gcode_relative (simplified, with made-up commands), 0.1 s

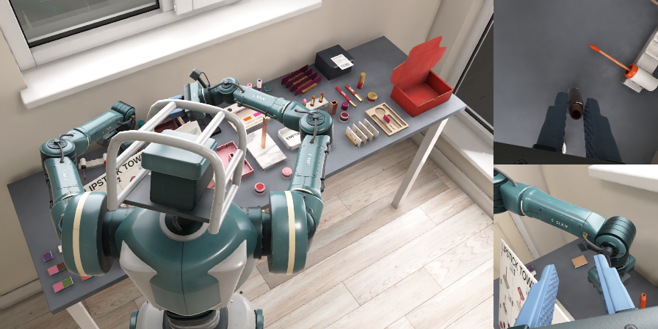R 523 108 346, -10 95 -29, 99 11 0, 38. L 554 282 72, -12 16 -98, 82 57 -1, 18. Base. Camera -454 -94 1366, 60 -3 -80, -2 -100 2

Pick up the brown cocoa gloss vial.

T2 G91 G1 X0.0 Y0.0 Z0.0 A0.0 B0.0 C0.0 S0.0
